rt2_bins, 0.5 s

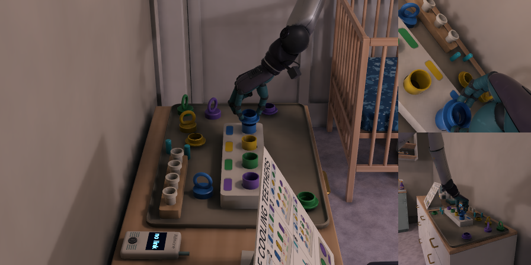R 557 -65 103, 4 -14 -99, 98 18 1, 35, tips 14 19 124, 24 69 126, 6 70 125, -10 43 56, -22 42 51. Base. Camera 665 1368 839, 2 -87 -48, -100 0 -4

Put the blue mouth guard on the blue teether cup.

0 128 130 124 136 128 128 203 128 128 128 128 128 128 128 128 128 128 128 128 128 128 128 128 128 128
